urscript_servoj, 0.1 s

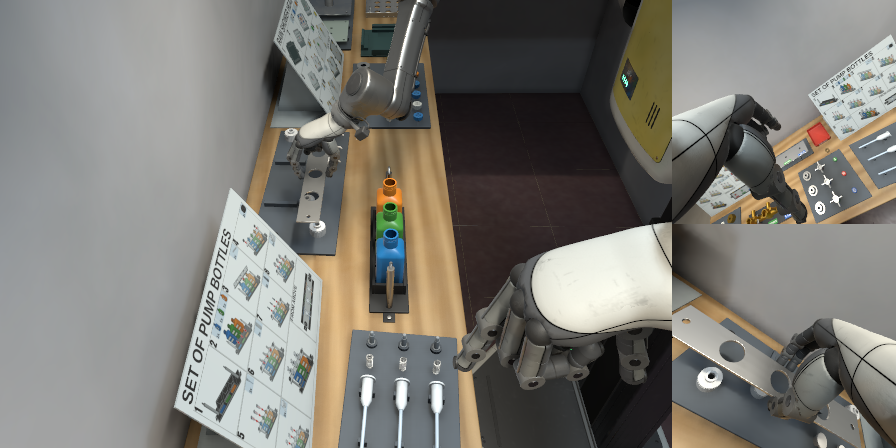R joints 69 53 -105 104 20 -53 107, 669 -198 968, 4 0 -100, 100 -4 4, 44, tips 14 21 134, 25 81 135, 7 81 135, -11 45 62. L joints -12 83 54 126 91 -96 28, 415 538 1389, 0 0 -100, -100 0 0, 74, tips 9 10 133, 16 -112 134, 6 -47 80, -11 -44 72. Torso joints 901. Base. Camera 550 769 1760, 6 -71 -70, -100 -4 -4
servoj([1.2019, 0.9206, -1.8346, 1.8104, 0.3481, -0.9217, 1.8646]) # right
rq_move(147) # right
set_thumb([0.014, 0.021, 0.134]) # right
set_index([0.025, 0.081, 0.135]) # right
set_middle([0.007, 0.081, 0.135]) # right
set_ring([-0.011, 0.045, 0.062]) # right
servoj([-0.2155, 1.4456, 0.9460, 2.2042, 1.5960, -1.6705, 0.4925]) # left
rq_move(74) # left
set_thumb([0.009, 0.010, 0.133]) # left
set_index([0.016, -0.112, 0.134]) # left
set_middle([0.006, -0.047, 0.080]) # left
set_ring([-0.011, -0.044, 0.072]) # left
set_torso([0.901])
set_base([0.000, 0.000, 0.0000])

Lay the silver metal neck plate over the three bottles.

servoj([1.2324, 0.9171, -1.8406, 1.9610, 0.3438, -1.0567, 1.9137]) # right
rq_move(184) # right
set_thumb([0.015, 0.032, 0.132]) # right
set_index([0.026, 0.076, 0.135]) # right
set_middle([0.007, 0.076, 0.134]) # right
set_ring([-0.011, 0.046, 0.060]) # right
servoj([-0.2158, 1.4441, 0.9475, 2.2055, 1.5956, -1.6710, 0.4927]) # left
set_index([0.017, -0.113, 0.135]) # left
set_middle([0.006, -0.047, 0.081]) # left
set_base([0.000, 0.000, 0.0001])
